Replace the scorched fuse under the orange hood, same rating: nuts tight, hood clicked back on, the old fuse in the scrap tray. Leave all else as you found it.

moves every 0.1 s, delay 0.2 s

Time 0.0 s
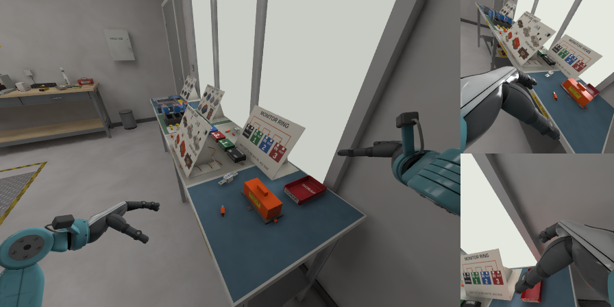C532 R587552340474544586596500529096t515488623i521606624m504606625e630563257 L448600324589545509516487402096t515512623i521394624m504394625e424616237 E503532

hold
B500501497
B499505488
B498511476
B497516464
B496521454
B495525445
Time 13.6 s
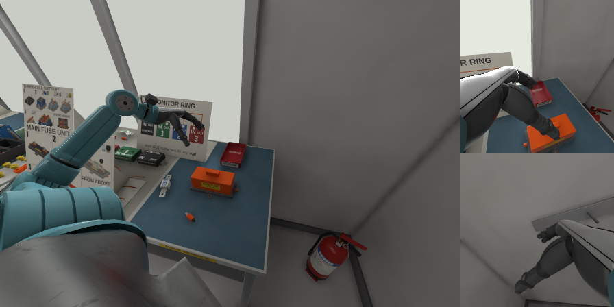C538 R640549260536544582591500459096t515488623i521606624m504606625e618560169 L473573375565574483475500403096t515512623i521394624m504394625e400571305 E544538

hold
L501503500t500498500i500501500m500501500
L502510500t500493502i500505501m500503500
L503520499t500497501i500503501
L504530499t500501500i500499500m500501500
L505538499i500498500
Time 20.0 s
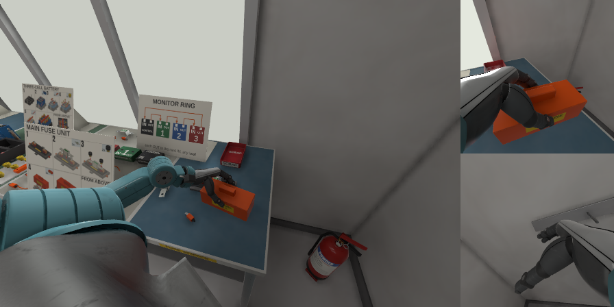C538 R640549260536544582591500459096t515488623i521606624m504606625e618560169 L502612337559575470455500411064t515492624i521414626m504413625e403587289 E544538

L502523493t502468495i499520498m500512498
L501515497500501500500t502469495i499519498
L500508500t502470496i500518499m500511499
hold
L500500500t502471496
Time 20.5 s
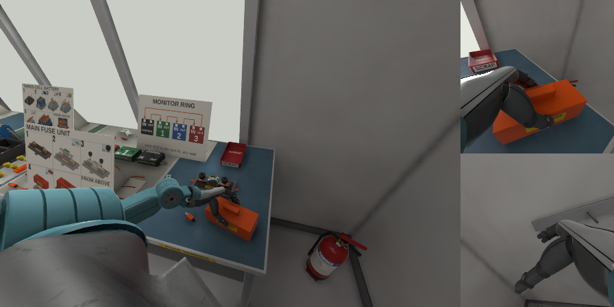C538 R640549260536544582591500459096t515488623i521606624m504606625e618560169 L505625331558574467451499413064t515493624i521414625m504414625e405590284 E544538

Lt502470495i500519498m501512498
Lt502467495i499521498m501513498
L500500500t501479498i500513499m500508499
Lt500497500i500502500m499501500
Lt500501500i500499500m499499500
Lt500501500i500498500m500498500
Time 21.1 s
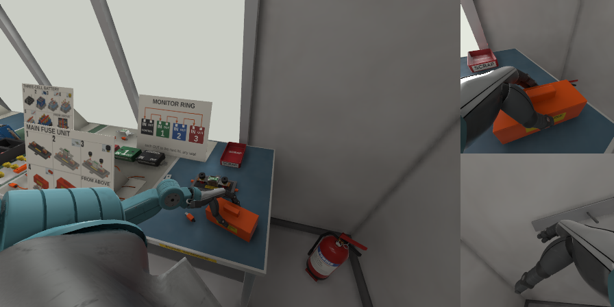C538 R640549260536544582591500459096t515488623i521606624m504606625e618560169 L505627331558575467451500413064t515493624i521414626m504413625e405591284 E544538

L500500500501501499500t500501500i500498500m500498500
Lt500502500i500497500m500497500
L499497501t501508500i500493500m500493500
L497488502t501510500i500490500m500491500
L494477503500500501500t500507500i500493500m500494500
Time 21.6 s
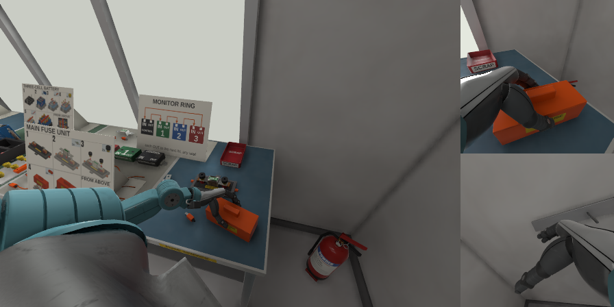C538 R640549260536544582591500459096t515488623i521606624m504606625e618560169 L505627331558574467450501413070t515496624i521411626m504411625e405590284 E544538

L492467506500500502500t500502500i500498500
L492467514502501505500m501500500
L494479528508505512500
L498491540514508518500
L500499546517510521500
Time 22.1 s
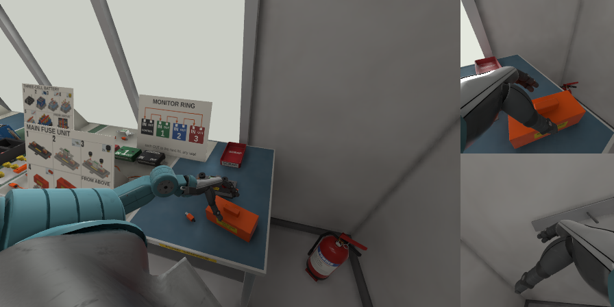C538 R640549260536544582591500459096t515488623i521606624m504606625e618560169 L502616333557576468450500413087t515505624i521402626m503403625e402585289 E544538

L500503545517510522500
L499504543516509522500
L499503539515508519500
L499502531512506515500
L499502521508504510500
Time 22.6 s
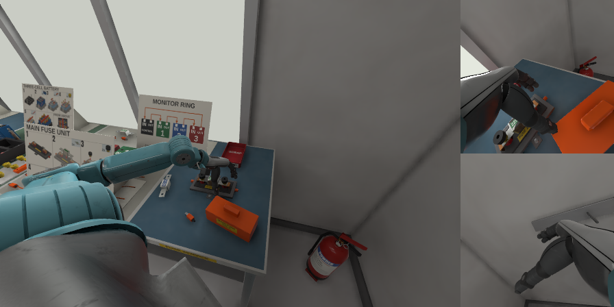C538 R640549260536544582591500459096t515488623i521606624m504606625e618560169 L500614357519597486436502423086t515504624i521403626m504403625e408570316 E544538

L499501510504502505500
hold
hold
hold
L501508502501501501500t500495500i500503500m500504500
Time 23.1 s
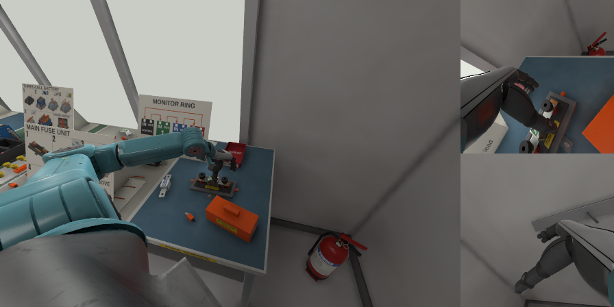C538 R640549260536544582591500459096t515488623i521606624m504606625e618560169 L499615367502600498431500428086t515504624i521403626m504403625e413565324 E544538

L501517504502501502500t500490500i500509500m500510500
L501521504t500488500i500511500m500512500
L501520502501501501500t500488500i500510500m500512500
L500513500t500489500i500510500m500512500
Lt500489500i500511500m500511500
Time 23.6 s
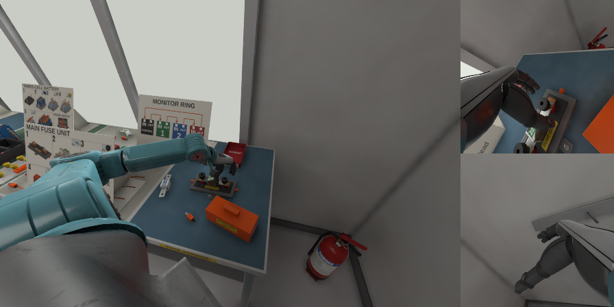C538 R640549260536544582591500459096t515488623i521606624m504606625e618560169 L499622369500600499430500429066t515494624i521412626m504413625e414569324 E544538

Lt500492500i500509500m500505500
Lt500498500m500504500
Lt500498500
L500500502t500496499i500505499m500503499
L502500503t500499500i500501500m500501500
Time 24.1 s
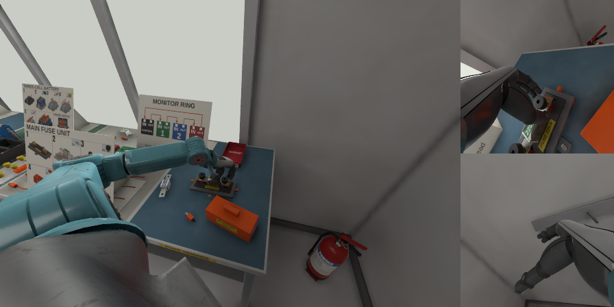C538 R640549260536544582591500459096t515488623i521606624m504606625e618560169 L499624368500600500429500429043t515483625i521425626m505425625e415571323 E544538

L504500504t500499500
L504500504i500498500
L504500504
L504500505
L504500504
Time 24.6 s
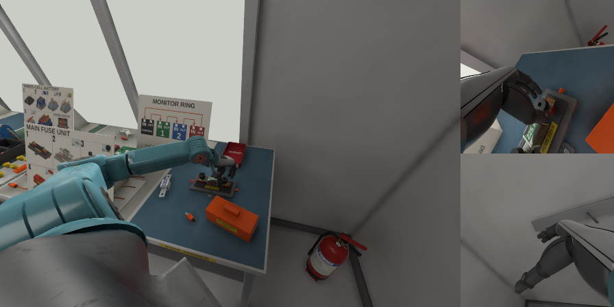C538 R640549260536544582591500459096t515488623i521606624m504606625e618560169 L500624370500600500429500429040t515481624i521426626m505426625e416572324 E544538

L505500502
L505500500t500495500
L506500499t500493500
L508500499t501491499
L508500500t502490499
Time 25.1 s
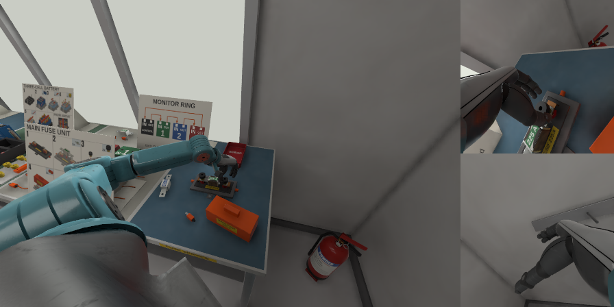C538 R640549260536544582591500459096t515488623i521606624m504606625e618560169 L502624371499600500429499429045t514486625i521426625m505426625e419574324 E544538

L508500502t503488499
L507499504t502487499
L506500506t501485498
L504499508t499486498
L503499508t497488498
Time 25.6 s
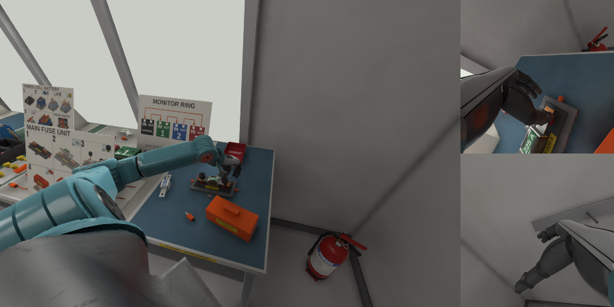C538 R640549260536544582591500459096t515488623i521606624m504606625e618560169 L506624371500600499429499429043t518484625i521426625m505426625e421577325 E544538

L501500507t495494499
L499500508t494497500
L498500508t494501500
L497500507t493504501
L496501506t494507501
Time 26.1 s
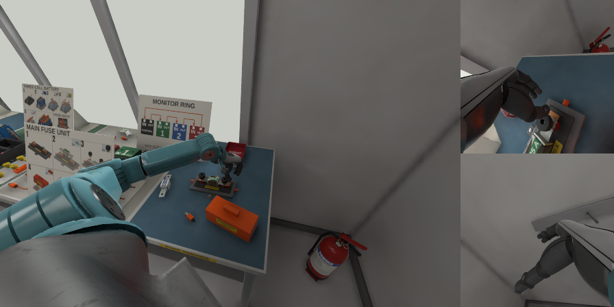C538 R640549260536544582591500459096t515488623i521606624m504606625e618560169 L507624374500600500430500429030t518471623i521426625m505426625e424578326 E544538

L494501505t494509501
L493501504500500500500t495510501
L492502502t495512501
L492502501t496514501
L492502499t498515501
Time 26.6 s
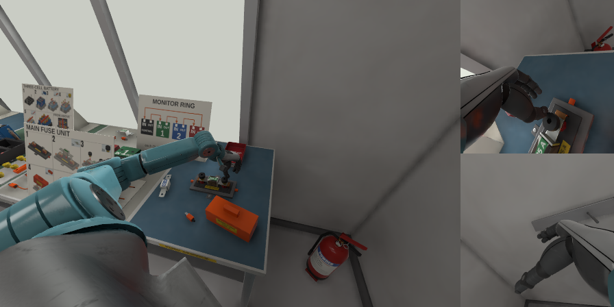C538 R640549260536544582591500459096t515488623i521606624m504606625e618560169 L505623377500600500430500429031t514472623i521426625m505426625e423577326 E544538

L492503497t500516501
L493503495t503515501
L494502494t505512501
L496501494t506508501
L497500494t507504501
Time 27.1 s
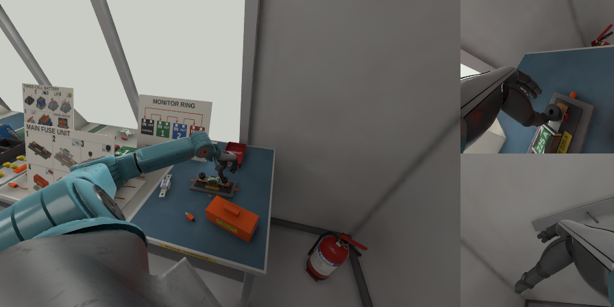C538 R640549260536544582591500459096t515488623i521606624m504606625e618560169 L502624377500600500429500429044t509485624i521426625m505426625e421575326 E544538

L498500493t507501501
L499500493t506499500
L500500493t505496500
L501500493t505495500
L503500494t504494500
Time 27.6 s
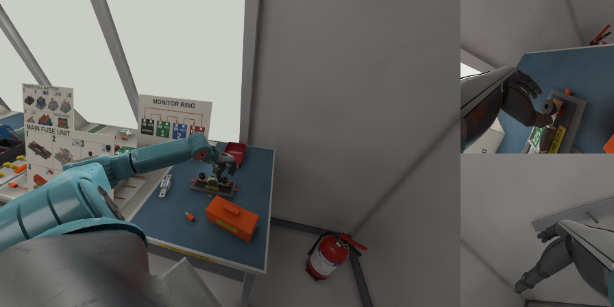C538 R640549260536544582591500459096t515488623i521606624m504606625e618560169 L500624374500600500429500429048t514489625i521426625m505426625e418573325 E544538

L504500495t504493500
L506499496t504493500
L507499496t503492499
L507499498t503491499
L507500500t502490499
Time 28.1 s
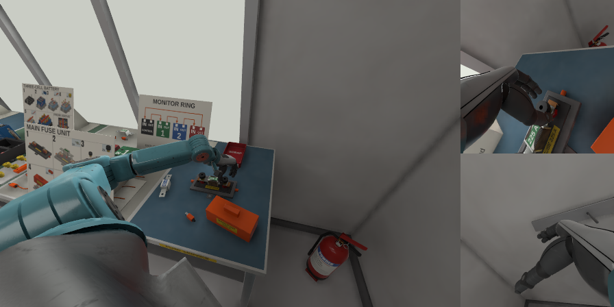C538 R640549260536544582591500459096t515488623i521606624m504606625e618560169 L502624371500600500429500429045t516486625i521426625m505426625e418574324 E544538

L507499502t501490499
L507499503t500489499
L507499504t499489499
L505499506t497490499
L504499507t496492499
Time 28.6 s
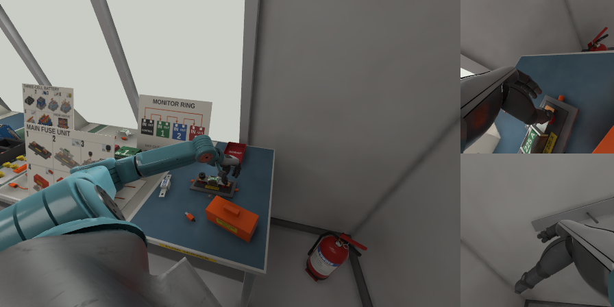C538 R640549260536544582591500459096t515488623i521606624m504606625e618560169 L505624371500600499429500429041t520482625i521426625m505426625e421576325 E544538

L502500508t495494499
L501500508t494497499
L499500508t493499499
L498500508t492502500
L496500508t492504500
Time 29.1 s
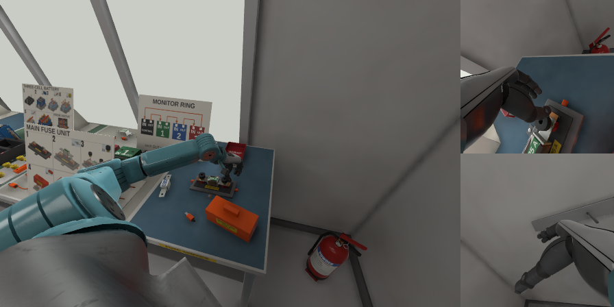C538 R640549260536544582591500459096t515488623i521606624m504606625e618560169 L507624373500600499430500429033t520474624i521426625m505426625e423578326 E544538

L495501507t492506500
L493501506t493508501
L492501504t493511501
L491502502t495513501
L492503500t497514501
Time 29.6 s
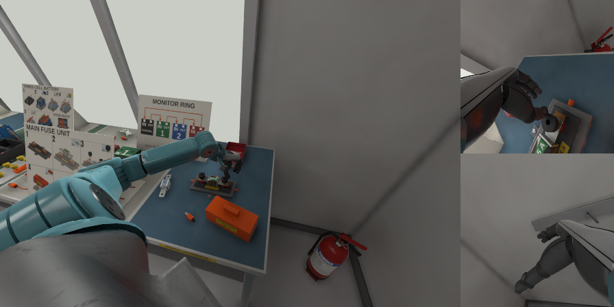C538 R640549260536544582591500459096t515488623i521606624m504606625e618560169 L506623377501600500430500429031t514472623i521426625m505426625e424577326 E544538

L492503498t499515502
L493502497t502515502
L494502495t504513502
L495501495t506509501
L495501494t508506500
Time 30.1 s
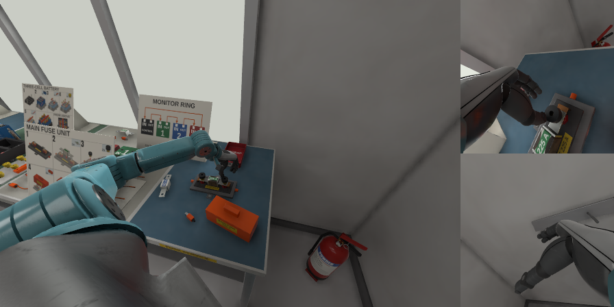C538 R640549260536544582591500459096t515488623i521606624m504606625e618560169 L502623377500600500429500429042t508483624i521426625m505426625e421575326 E544538

L497500494t508502500
L498500494t507500500
L500500494t506498500
L500500493t506496500
L502500493t505495500
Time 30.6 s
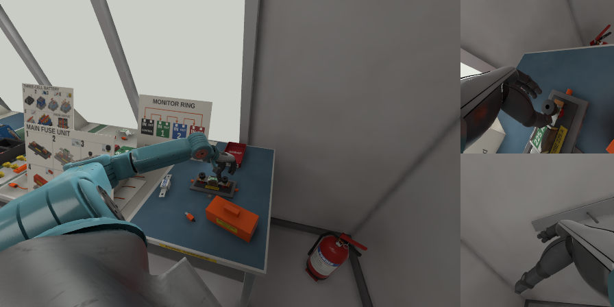C538 R640549260536544582591500459096t515488623i521606624m504606625e618560169 L500623374500600500429500429048t514489625i521426625m505426625e418573325 E544538

L503500494t505494500
L505500495t504493500
L505500496t504492500
L506499497t503491500
Lt502490499
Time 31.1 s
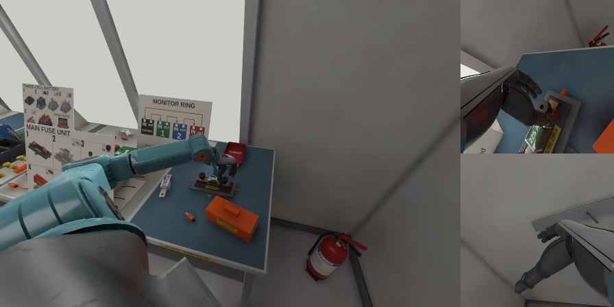C538 R640549260536544582591500459096t515488623i521606624m504606625e618560169 L501624372500600500429500429046t516487625i521426625m505426625e418573324 E544538

hold
Lt501490499
Lt500489499
Lt499489499
L503499501t499488498
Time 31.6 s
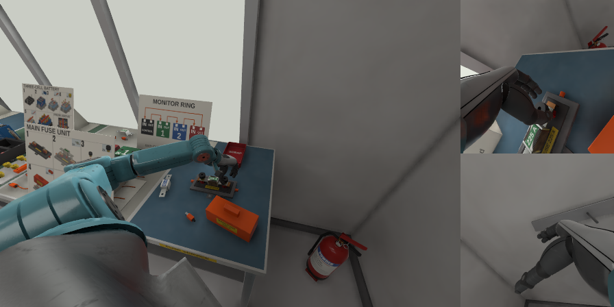C538 R640549260536544582591500459096t515488623i521606624m504606625e618560169 L502624371500600500429500429043t518484625i521426625m505426625e419574324 E544538

L505499501t498488498
L507499502
L508499504t498488498
L507499505t497488498
L505499507t496489498
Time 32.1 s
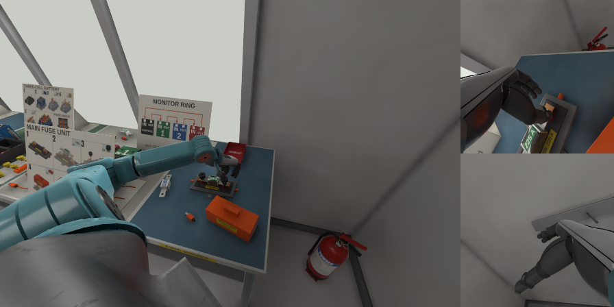C538 R640549260536544582591500459096t515488623i521606624m504606625e618560169 L504624370500600499430499429041t518482625i521426625m505426625e420575325 E544538

L503499508t495492499
L502499508t494496499
L501500507t493499500
L500500508t492501500
L498500508t492503500
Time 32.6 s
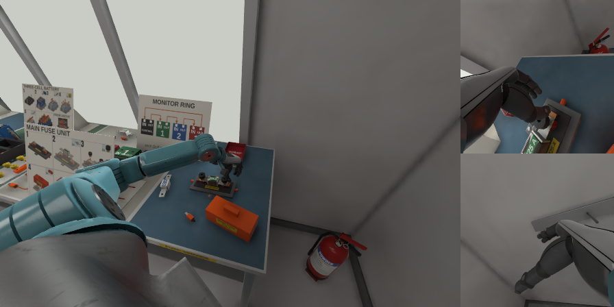C538 R640549260536544582591500459096t515488623i521606624m504606625e618560169 L507623372500600499430500429032t518473623i521426625m505426625e423577325 E544538

L497500508t493505500
L495500507t493508500
L494501506t494510501
L493502505t494512501
L492502504t495514501
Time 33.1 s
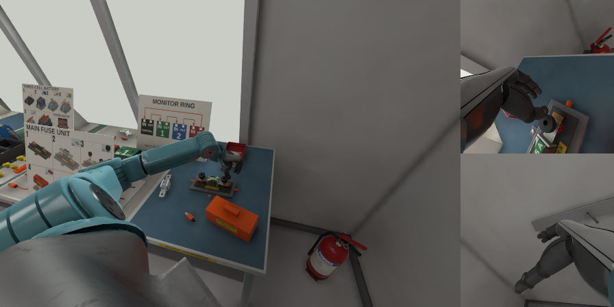C538 R640549260536544582591500459096t515488623i521606624m504606625e618560169 L506623375501600500430500429030t515471623i521426625m505426625e424577326 E544538

L491502502t496515501
L491502500t498516502
L492503497t501516502
L494502496t504513502
L495501495t506509501
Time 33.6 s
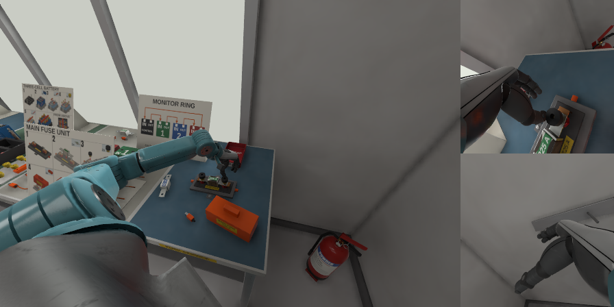C538 R640549260536544582591500459096t515488623i521606624m504606625e618560169 L503623377500600500429500429039t508480624i521426625m505426625e422575326 E544538

L495501495t507505500
L496501494t508502500
L498500494t507499500
L499499494t506497500
L500499494t506495500
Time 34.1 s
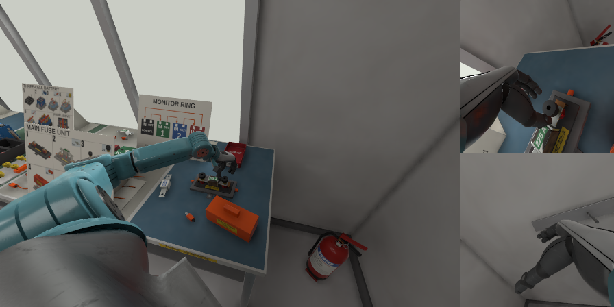C538 R640549260536544582591500459096t515488623i521606624m504606625e618560169 L501623375500600500429500429048t513489625i521426625m505426625e419573325 E544538

L501500494t506494500
L503500494t505493500
L504499494t504493500
L505499495t504492500
L506500496t504491499
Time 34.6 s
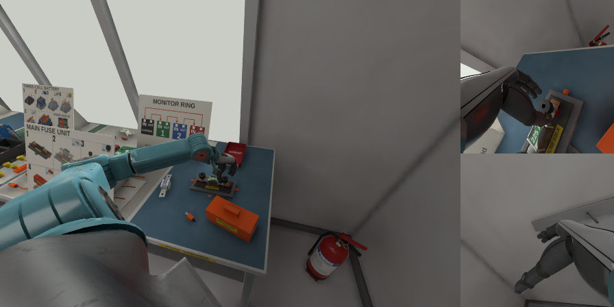C538 R640549260536544582591500459096t515488623i521606624m504606625e618560169 L501623372500600500429500429046t515486625i521426625m505426625e418573324 E544538

L507499498t503491499
L507499499t502490499
L508499501t501490499
L508499503t500490499
L506499504t499490499
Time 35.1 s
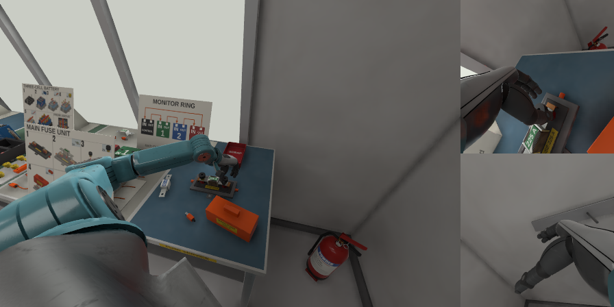C538 R640549260536544582591500459096t515488623i521606624m504606625e618560169 L503623370500600500429500429043t518484625i521426625m505426625e419575324 E544538

L505499505t497491499
L504499507t496493499
L503499508t495495499
L502500508t494496499
L500500508t493499499
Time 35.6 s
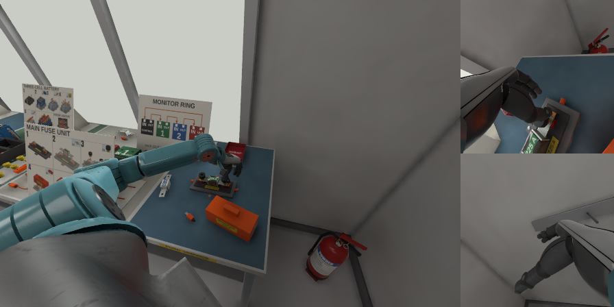C538 R640549260536544582591500459096t515488623i521606624m504606625e618560169 L506623371500600499430500429036t520477624i521426625m505426625e422577325 E544538

L498500508t493500499
L497500508t492502500
L496500508t492505500
L494501507t491507501
L492501506t492509501
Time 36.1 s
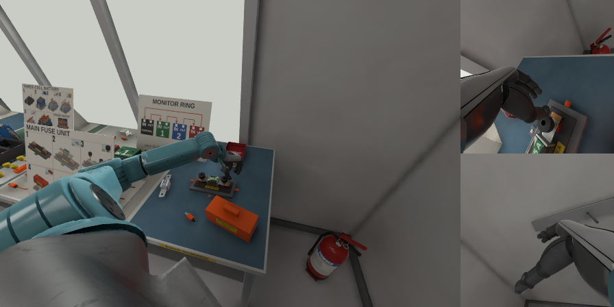C538 R640549260536544582591500459096t515488623i521606624m504606625e618560169 L507623375500600500430500429031t518472623i521426625m505426625e424577326 E544538

L491502504t493511501
L491502502t495514501
L492502500t498515501
L493502498t500515502
L494502496t503513502
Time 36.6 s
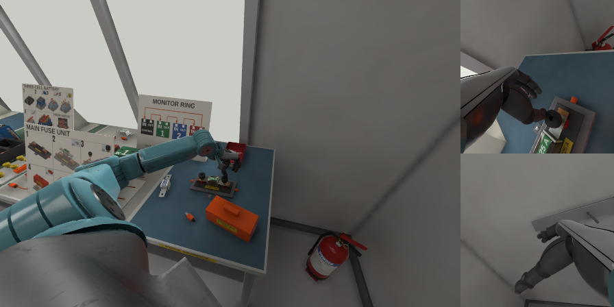C538 R640549260536544582591500459096t515488623i521606624m504606625e618560169 L504622377500600500430500429034t509475623i521426625m505426625e423576326 E544538

L494502495t505510501
L495501495t507507501
L496500495t508503500
L497500494t508501500
L499500493t507498500
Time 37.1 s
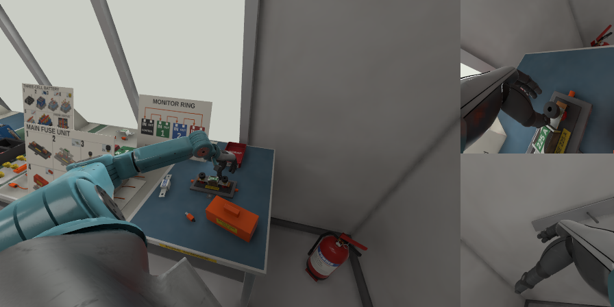C538 R640549260536544582591500459096t515488623i521606624m504606625e618560169 L501623376500600500429500429047t511488625i521426625m505426625e420574325 E544538

L500500493t506497500
L501500494t505495500
L503499495t505494500
L504499495t504493500
L505499495t504493500
